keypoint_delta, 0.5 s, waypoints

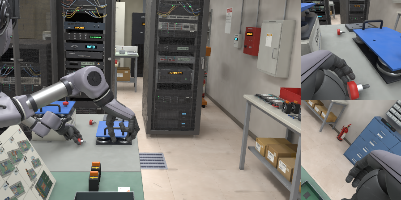R -79 366 998, 0 100 0, 95 0 31, 31, tips 15 24 125, 22 69 125, 5 69 125, -11 40 66, -27 37 59. L -364 643 1679, 58 81 5, 8 0 -100, 46, tips 15 -16 124, 23 -77 126, 5 -77 126, -11 -40 66, -27 -37 59. Base. Camera 668, 1 23 97, 100 -4 0

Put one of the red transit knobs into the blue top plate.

R500501501496499497504499500t500500500i500501500m500500500r500500499l500500500 L498502503497499527504499466t500488500i499511500m500514500r500500500l500500499 B500500500
